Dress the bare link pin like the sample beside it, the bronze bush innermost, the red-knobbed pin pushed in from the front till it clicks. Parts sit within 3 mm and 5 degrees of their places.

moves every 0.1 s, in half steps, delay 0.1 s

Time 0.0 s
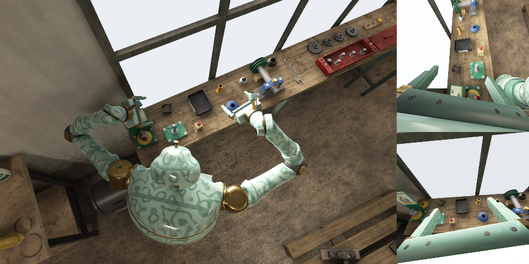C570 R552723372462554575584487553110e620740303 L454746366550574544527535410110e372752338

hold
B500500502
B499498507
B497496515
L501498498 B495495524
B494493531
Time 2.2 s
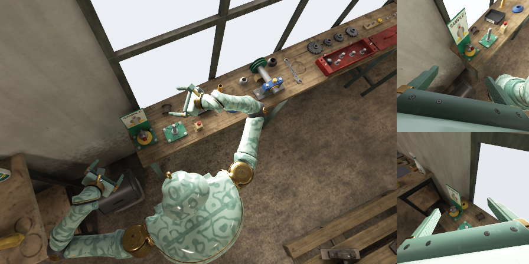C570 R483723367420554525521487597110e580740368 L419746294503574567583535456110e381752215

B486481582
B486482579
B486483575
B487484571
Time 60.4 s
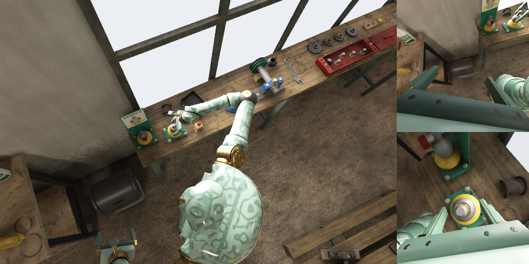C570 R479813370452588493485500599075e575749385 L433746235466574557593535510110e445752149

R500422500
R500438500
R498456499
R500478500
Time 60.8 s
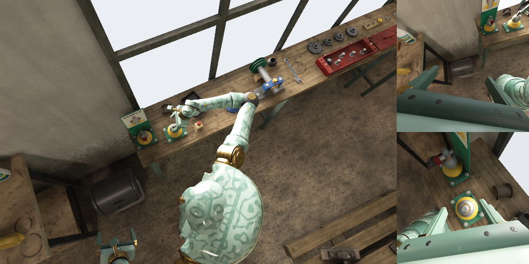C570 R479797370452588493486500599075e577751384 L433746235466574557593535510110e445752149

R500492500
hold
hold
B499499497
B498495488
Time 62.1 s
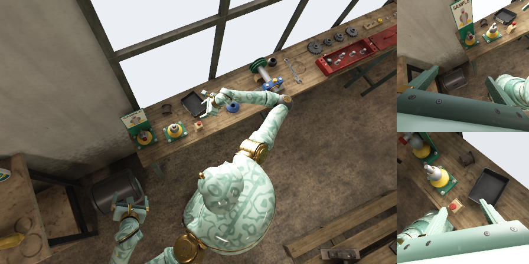C570 R526795392452588506512500599075e624750381 L446746274482574564593535486110e436752187

B484470424
B485471429
B487474437
B489478447
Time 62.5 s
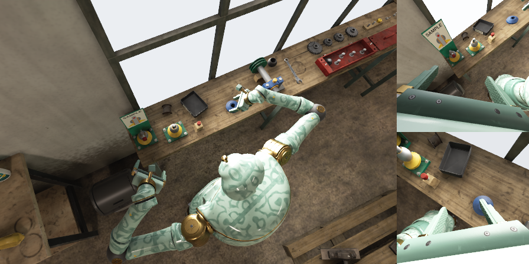C570 R569795401454588516533500594075e662750368 L465746303496575567587535466110e436752220

B491483458
B494489472
B497495486
hold
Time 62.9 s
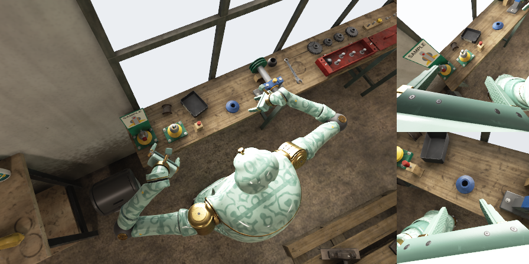C570 R595795402457587522545500589075e683750357 L479746317504575567582535455110e440752239

hold
hold
hold
L504510524496494498496
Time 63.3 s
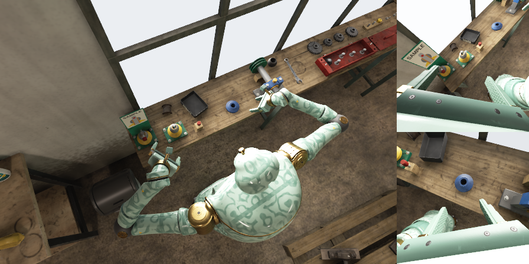C570 R595795401457588522545500589075e684750356 L479746318505574567582535454110e440752240

L505522551491490496488
L511536576485484495500
L517544590483480494493
L525552592481478493500
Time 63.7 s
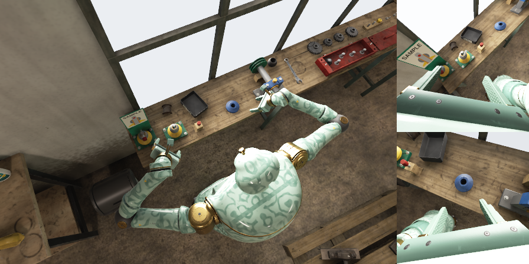C570 R595795401457588522546500589075e684750356 L480751327503578562585530458098e439752251

L532558586481478493491
L544566572481476493500
L555574561479474492492e532512591
L559576557479474492500
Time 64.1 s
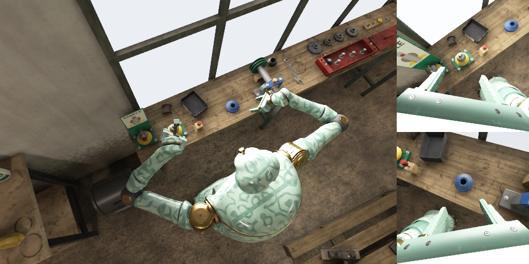C570 R595795401457588522546500589075e683750356 L487763344498586550593521468082e444752273

L559574557480474491491
L556568564480474491500
L555562570477474492492
L555560575477474492500
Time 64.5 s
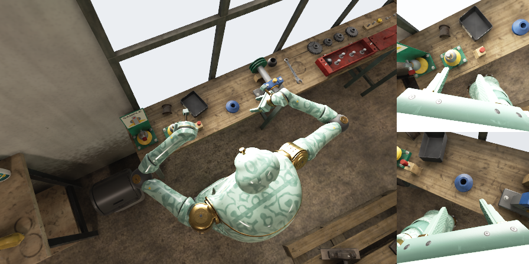C570 R595795401457588522546500589075e684750356 L499778356495593536598512484065e453754291

L557558576480474491491e577516581
L558558574480474491500e586518576
L556560569480474491500e589514569
L545570550477474492500e581522549
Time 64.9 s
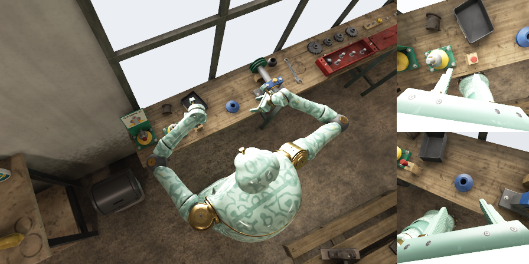C570 R595795401457588522546500589075e684750356 L510790372495598519600505501048e469756308

L530578530478474490500
L516570512484478492500
L506554501489484495497
L502530496495492497497
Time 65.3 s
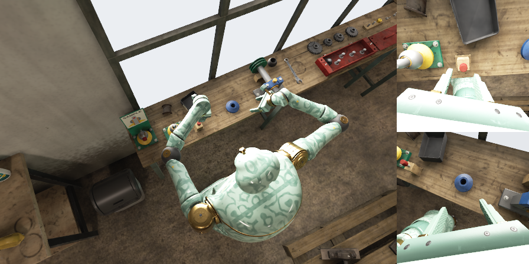C570 R595795401457588522546500589075e684750356 L517805380498600503598501518048e483761315

L501512498
hold
hold
hold
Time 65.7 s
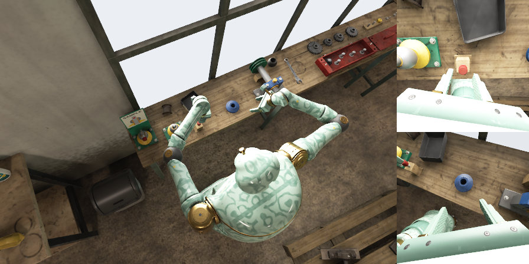C570 R595795401457588522545500589075e684750356 L518809379499600500598501521045e484763316

hold
L500522500499498497500
L500542500
L501546498
L499534497
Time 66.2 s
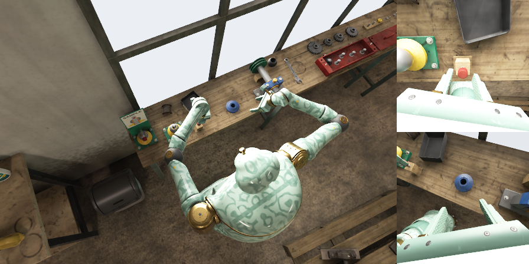C570 R595795401457588522546500589075e684750356 L517815379501600500597499522045e485765315

L498520499
hold
hold
L501498498500500500460
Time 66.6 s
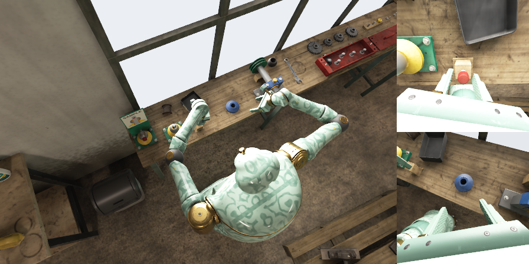C570 R595795401457588522545500589075e684750356 L517818380501600500597499522045e485768314

L501498498500500500460
L501498498500500500460
L500500500500500500490
L500500500500500500490
L500500500500500500490
hold
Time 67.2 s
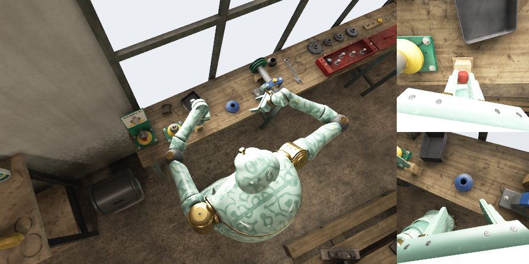C570 R595795401457588522545500589075e684750356 L517818379501600500598500522022e486768314

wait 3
L501478498
L503456499
L500434500504500502500
L499426497507498503500
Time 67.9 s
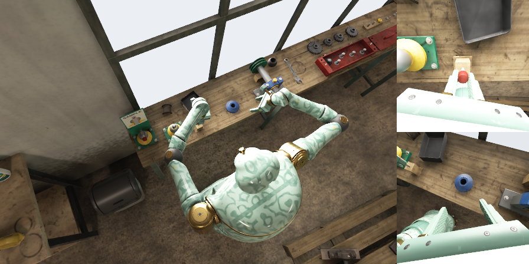C570 R595795401457588522545500589075e684750356 L518813379500600500597500522022e485766315

L494428495517498506500
L489438490528496511500
L486448487535494514500
L486454482537494515500
